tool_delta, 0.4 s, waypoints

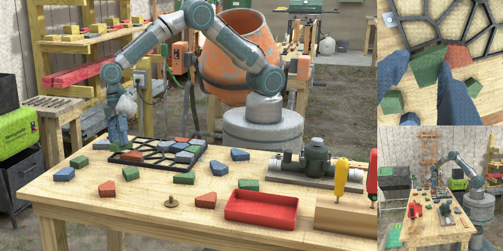R -239 551 1423, 14 98 -15, 67 -21 -71, 50. Base. Camera 625, 0 33 95, 100 1 0

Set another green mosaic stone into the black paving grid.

R498497517500500500490 B500500500
